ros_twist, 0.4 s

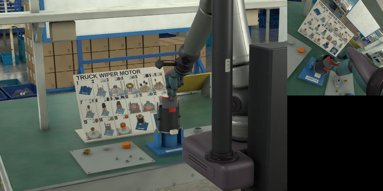R 532 15 213, 15 -4 -99, 99 -5 15, 0, tips 17 37 124, 18 54 126, 6 45 62, -10 43 56, -22 42 51. Base. Camera -1074 771 662, 90 -36 -24, -38 -93 -3

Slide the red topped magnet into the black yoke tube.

twist: {linear: {x: 0.000, y: 0.000, z: -0.013}, angular: {x: -0.02, y: -0.01, z: 0.00}}
gripper: {position: 0.000}
thumb: {thumb_x: 0.000, thumb_y: 0.000, thumb_z: 0.000}
index: {index_x: 0.000, index_y: 0.000, index_z: 0.000}
middle: {middle_x: 0.000, middle_y: 0.000, middle_z: 0.000}
ring: {ring_x: 0.000, ring_y: 0.000, ring_z: 0.000}
little: {little_x: 0.000, little_y: 0.000, little_z: 0.000}
cmd_vel: {linear: {x: 0.000, y: 0.000}, angular: {z: 0.000}}
